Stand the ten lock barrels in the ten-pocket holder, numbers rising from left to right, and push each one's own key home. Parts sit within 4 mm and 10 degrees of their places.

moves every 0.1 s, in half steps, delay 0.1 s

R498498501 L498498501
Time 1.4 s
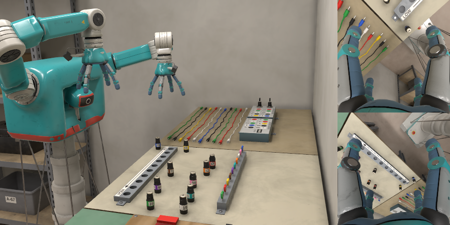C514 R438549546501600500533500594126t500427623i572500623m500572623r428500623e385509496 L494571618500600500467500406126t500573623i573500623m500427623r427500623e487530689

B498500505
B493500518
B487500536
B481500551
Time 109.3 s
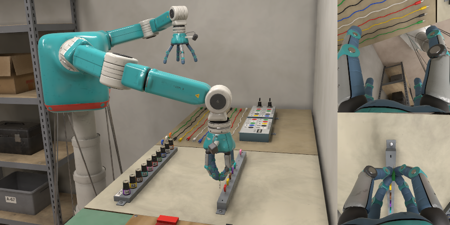C514 R528603481500600500456500590006t500490622i509500622m500510622r490500622e460531499 L512544676500600501513501401126t500573623i573500623m500427623r427500623e474505735

R444488607
R439496616
R436498622
R436498622
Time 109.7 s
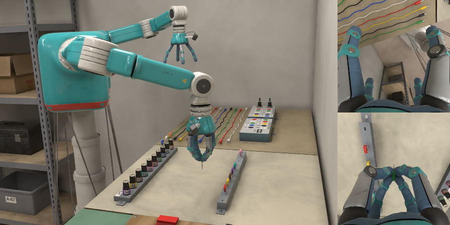C514 R517598502500600499456501590006t500490622i509500622m500510622r490500622e448521493 L512544676500600501513501401126t500573623i573500623m500427623r427500623e474505735

R437498623
R439498622
R439498622
R437498620501500502500e522514507
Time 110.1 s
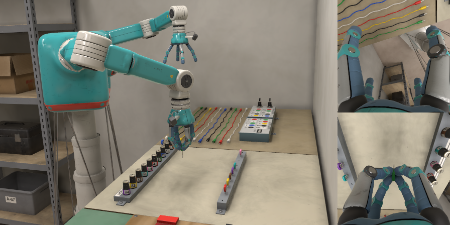C514 R504598528501600499456501590006t500490622i509500622m500510622r490500622e446518492 L512544676500600501513501401126t500573623i573500623m500427623r427500623e474505735

R438498617i487500492m500487492r514500492
R440498618
R447500601
R461504574
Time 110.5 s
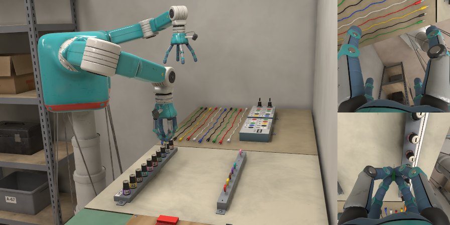C514 R491598553500600499456501590006t500490622i509500622m500510622r490500622e452524495 L512544676500600501513501401126t500573623i573500623m500427623r427500623e474505735

R475504545
R487502519
hold
R499498498
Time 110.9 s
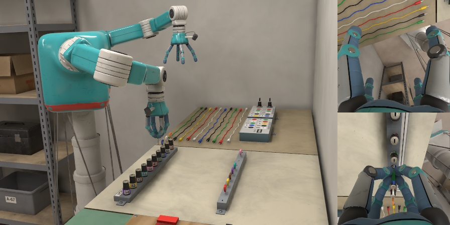C514 R485599564500600500456500590006t500490622i509500622m500510622r490500622e458530498 L512544676500600500513500401126t500573623i573500623m500427623r427500623e474505735

hold
hold
R500510500
R500524500
R497524500
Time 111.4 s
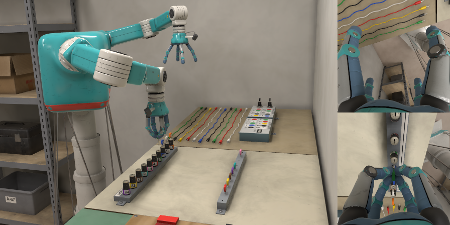C514 R485600564500600500456500590006t500490622i509500622m500510622r490500622e458531498 L512544676500600500513500401126t500573623i573500623m500427623r427500623e474505735

R497518500
R497512500
R499508498
R499504498
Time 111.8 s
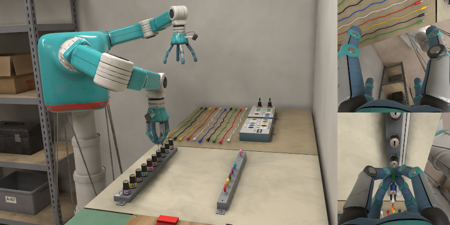C514 R485605564500600500456500590006t500490622i509500622m500509621r490500622e458534499 L512544676500600500513500401126t500573623i573500623m500427623r427500623e474505735

Ri487499493m499487493r515499492
Ri486499492m499486492r515499491
hold
R498500501i487499492m499487492r514499491
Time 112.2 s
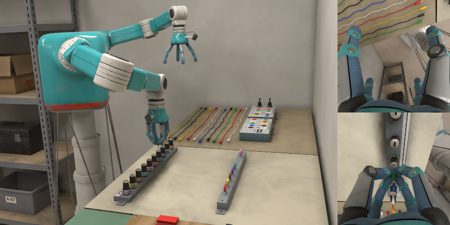C514 R485606564500600500456500590006t500490622i509500622m500510622r490500622e458534499 L512544676500600500513500401126t500573623i573500623m500427623r427500623e474505735

R498508501
R499516498i487499493m499487493r514499492
R499520498i487499493m499487493r514499492
R497522500i486499492m499486492r515499491
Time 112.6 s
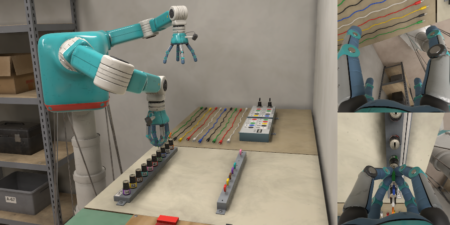C514 R485608564500600500456500590006t500490622i509500622m500510622r490500622e458535499 L512544676500600500513500401126t500573623i573500623m500427623r427500623e474505735

R498524501i486499492m499486492r515499492
R499524498t500509495i486499492m499486492r514499492
R497524497i485500491m500485491r515500491
Rt500510494i484500490m500484490r516500490
